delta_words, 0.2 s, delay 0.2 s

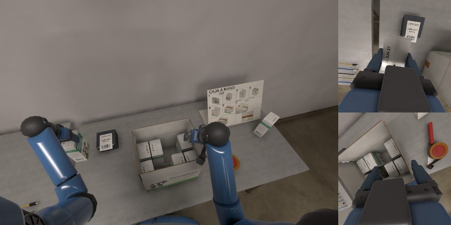R 122 620 341, -10 90 42, 99 14 -6, 90. L -476 675 361, -6 96 27, 98 0 19, 63. Base. Head 0 52. Camera 975, 0 78 62, 100 0 0

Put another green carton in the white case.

R right 2 near 1 tipaway 0 L right 2 up 4 near 1 tipaway 0 close 10 B490408564
